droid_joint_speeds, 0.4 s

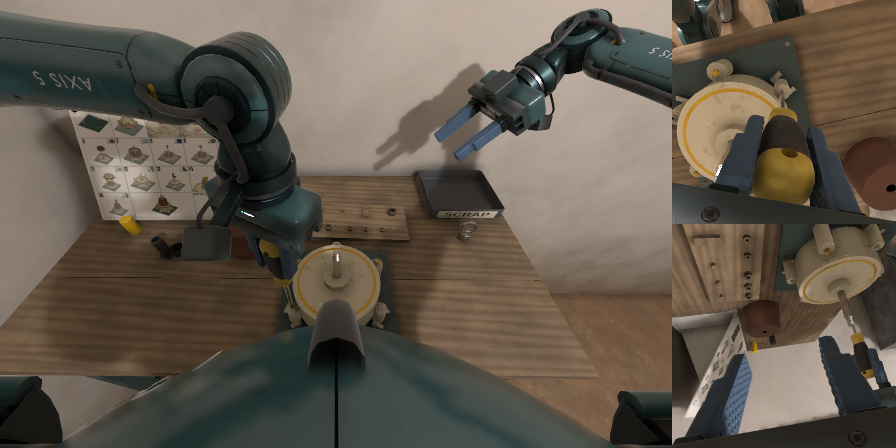R joints 100 49 -97 72 -35 87 97, 507 -205 255, -20 72 -66, -97 -26 1, 52. L joints 111 30 -93 127 -68 88 -111, 285 78 213, -6 5 -100, 45 89 2, 31. Torso joints 386. Base. Head 0 49. Camera 107 0 491, 66 0 -75, 0 -100 0

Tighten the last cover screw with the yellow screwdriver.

[0.00, 0.00, 0.00, 0.00, 0.00, 0.00, 0.00, 0.52, -0.04, 0.00, 0.04, 0.00, -0.02, 0.06, -0.57, 1.00, 0.000, 0.000, 0.000, 0.000, 0.00, 0.00]
